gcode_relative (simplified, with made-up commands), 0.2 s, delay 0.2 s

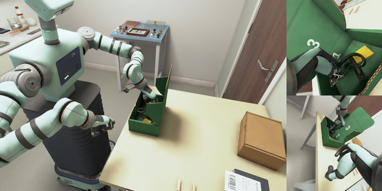R 386 -254 130, 0 0 -100, 68 73 0, 21, tips 14 16 90, 14 63 91, 5 37 62. L 518 7 81, 1 9 -100, -99 17 0, 4, tips 13 -29 105, 18 -45 106, 2 -47 105. Base. Camera 643 -631 677, -19 75 -63, 97 25 1

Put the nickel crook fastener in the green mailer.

T1 G91 G1 X0.0 Y0.0 Z0.0 A0.0 B0.0 C0.0 S21.6
T2 G91 G1 X1.0 Y-0.5 Z-11.8 A-0.1 B-0.2 C0.4 S0.0
